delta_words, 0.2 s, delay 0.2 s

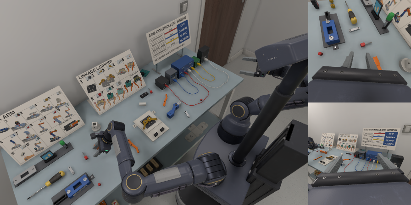R 482 709 860, -92 7 39, 39 -7 92, 110. L -385 934 450, -66 72 -20, -30 -1 95, 38. Base. Camera 1007, -5 76 65, 100 6 0

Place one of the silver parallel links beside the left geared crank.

R right 0 L left 69 down 1 near 52 ccw 16 B500500500
